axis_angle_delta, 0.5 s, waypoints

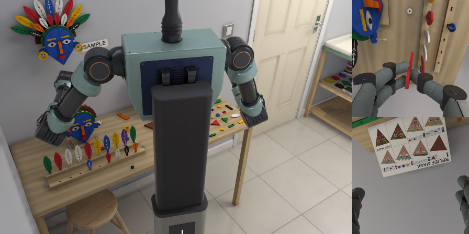R 527 -238 1225, 77 19 -60, -15 98 12, 126, tips 0 -75 146, 12 74 147, -12 74 147. L 391 432 1035, -2 18 -98, -94 -34 -4, 0, tips 0 6 145, 12 -9 146, -12 -9 146. Base. Camera -938 203 1979, 79 -18 -58, -21 -98 1

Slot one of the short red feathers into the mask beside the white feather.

right index: 0.0 0.0 0.0; middle: 0.0 0.0 0.0
left position: 10.6 -1.1 4.6; rotation: -0.53 -0.84 -0.10 4.3; thumb: 0.0 -1.8 -1.1; index: 0.0 1.5 -0.7; middle: 0.0 1.6 -0.7
base: 0.0 0.0 0.0
